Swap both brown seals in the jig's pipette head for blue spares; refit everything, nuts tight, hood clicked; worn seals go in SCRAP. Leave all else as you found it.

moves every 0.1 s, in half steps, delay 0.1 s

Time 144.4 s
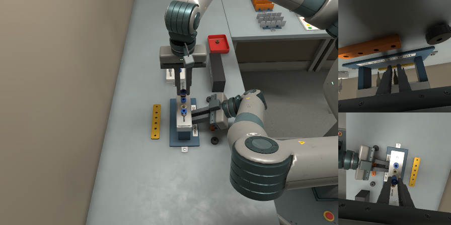C552 R505638376500600501400500501019e548570449 L503673374414550512486500401016e539599295

R505558496
R503542499
hold
hold
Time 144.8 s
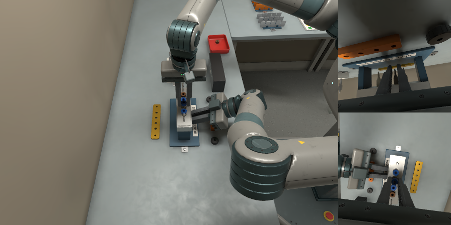C552 R505648374500600500400500501019e546575448 L503673375414550512485500401016e539599295

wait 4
R502498501
hold
hold
R502502501
R502506501
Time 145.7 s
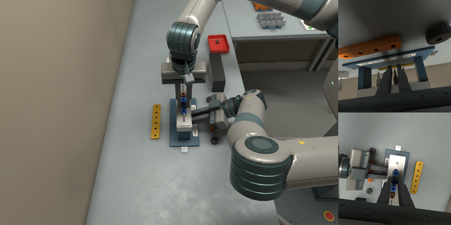C552 R505649374500600500400500501019e546576448 L503673374414550512485500401016e539599295

R504514502
R502520501e497506496
R502524501e496510495
R502526501
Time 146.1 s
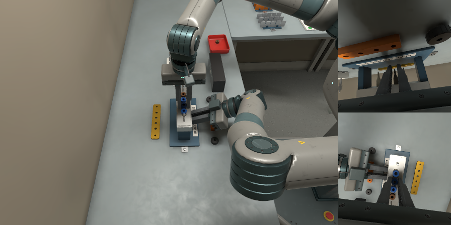C552 R505651374500600500400500501019e546577448 L503673374414550512485500401016e539599295

R502526501
hold
hold
hold
